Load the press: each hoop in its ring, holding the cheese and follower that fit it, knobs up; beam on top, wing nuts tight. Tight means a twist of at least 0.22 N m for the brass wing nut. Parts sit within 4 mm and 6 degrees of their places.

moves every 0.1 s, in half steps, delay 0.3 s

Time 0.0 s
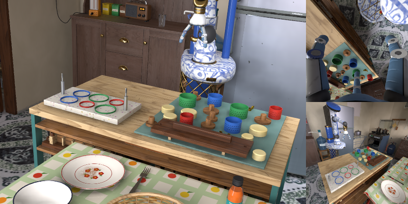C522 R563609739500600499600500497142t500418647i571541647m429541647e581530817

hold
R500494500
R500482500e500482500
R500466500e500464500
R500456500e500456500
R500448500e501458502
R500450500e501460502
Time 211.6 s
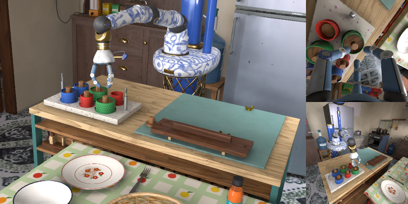C522 R456638630508598483459488410038t500472646i523513647m477513647e498573706

B500521500
B500529500
B500536500
B500542500
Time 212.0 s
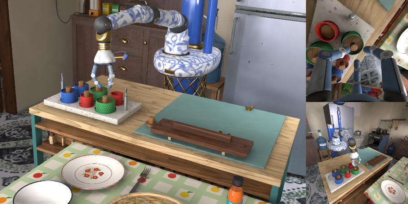C522 R458638629509598483459488410038t500472646i523513647m477513647e501573705

B500547500
B500551500
B500552500
B500553499
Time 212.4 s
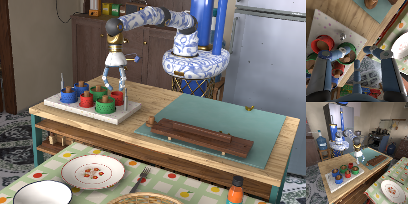C522 R472638622509598483459488410038t500472646i523513647m477513647e514573699

B500552500
B500549500
B500545500
B500540500
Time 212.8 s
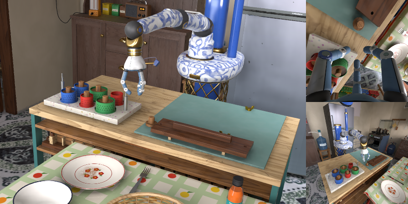C522 R493638613509598483459488410038t500472646i523513647m477513647e535573689

B500534500
B500526500
B500518500
B500510500
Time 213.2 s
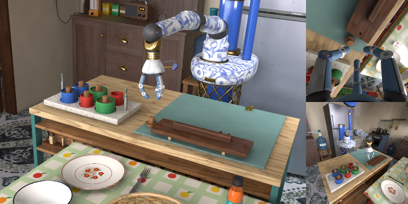C522 R511638604508598483459488410038t500472646i523513647m477513647e553573680

hold
hold
hold
hold
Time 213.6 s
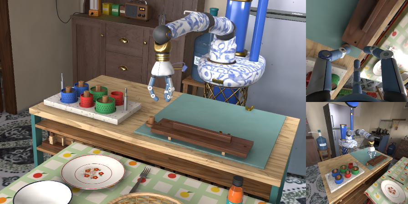C522 R519638600508598483459488410038t500472646i523513647m477513647e561573677

hold
R495506503501506502500
R491514508504514502500
R488520511504520502500
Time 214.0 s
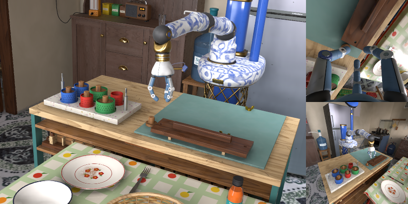C522 R519638600508598483459488410038t500472646i523513647m477513647e561573677

R483526514505526504500
R478532517506532506500
R478536517506534506500
R480536516504534507500
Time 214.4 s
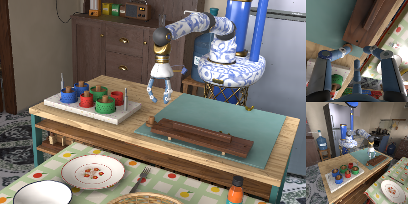C522 R517641601506599484451489414038t500472646i523513647m477513647e562573676

R481534515503532505500
R485530513503528505500
R488526511502522506500
R493524507501512504500
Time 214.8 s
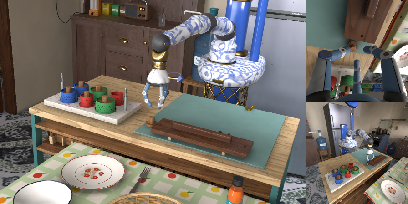C522 R512648605498599488431490428038t500472646i523513647m477513647e564574675

R493520504501504502500
R495516503500502500500
hold
R500500500
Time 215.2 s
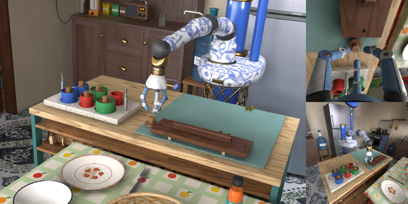C522 R509654608493599490421489440038t500472646i523513647m477513647e565575674

R500500500
hold
hold
R498516501
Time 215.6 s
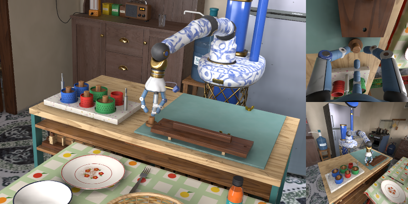C522 R509657608493599490420489441038t500472646i523513647m477513647e565576674

R494532502
R496534501
R500526500502500499500
R500514500
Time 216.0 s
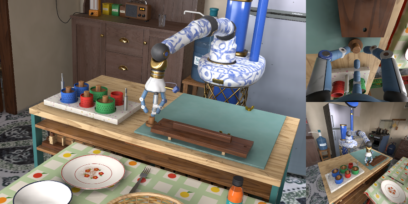C522 R508658608493599490420489441038t500472646i523513647m477513647e565577674

R498504501500500500500
hold
hold
Rt500502500i498499500m503498500
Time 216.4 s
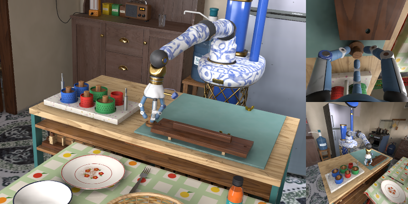C522 R508664608494599491420490441038t500472646i523513647m477513647e563582674

Rt500504500i496498500m505497500
Rt500504500
Rt500504500i496498500m505497500
Rt500504500i496498500m505497500
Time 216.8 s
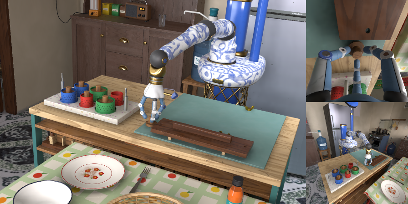C522 R508664608494599491420489441036t500473646i523513647m478513647e563581674

Rt500504500i496498500m505497500
Rt500504500i496498500m505497500
Rt500499500i500499500m503499500
Rt500503499i495497498m505497497
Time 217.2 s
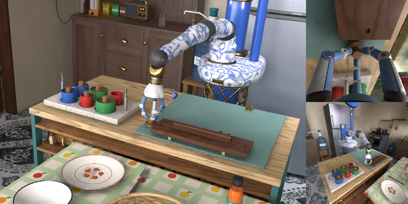C522 R508664608494599491420489441025t500478646i519511647m484509647e563581674

Rt500507497i490494495m510495494
R500498500t500509496i488494494m511494493
R500478500t500507497i491495496m508496496
R500452500
R501424502
